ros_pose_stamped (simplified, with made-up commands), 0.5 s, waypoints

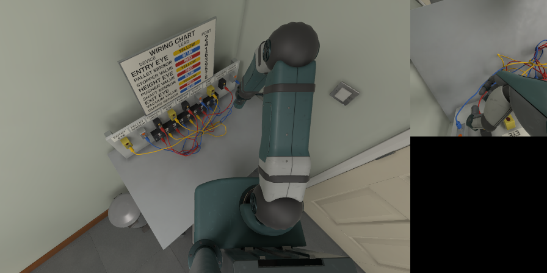R 637 -40 212, 86 -28 -44, -33 35 -88, 17, tips 17 25 107, 17 70 108, 7 44 74. Camera 5 171 941, 47 -1 -88, -2 -100 0
pose: {position: {x: 0.6374, y: -0.0401, z: 0.2120}, orientation: {x: -0.416, y: 0.738, z: -0.390, w: 0.360}}
gripper: {position: 0.0173}
thumb: {thumb_x: 0.0170, thumb_y: 0.0246, thumb_z: 0.1067}
index: {index_x: 0.0169, index_y: 0.0700, index_z: 0.1075}
middle: {middle_x: 0.0066, middle_y: 0.0438, middle_z: 0.0742}

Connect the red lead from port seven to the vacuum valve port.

pose: {position: {x: 0.5793, y: -0.0875, z: 0.2090}, orientation: {x: -0.390, y: 0.764, z: -0.396, w: 0.328}}
gripper: {position: 0.0172}
thumb: {thumb_x: 0.0167, thumb_y: 0.0243, thumb_z: 0.1059}
index: {index_x: 0.0166, index_y: 0.0700, index_z: 0.1074}
middle: {middle_x: 0.0066, middle_y: 0.0438, middle_z: 0.0743}
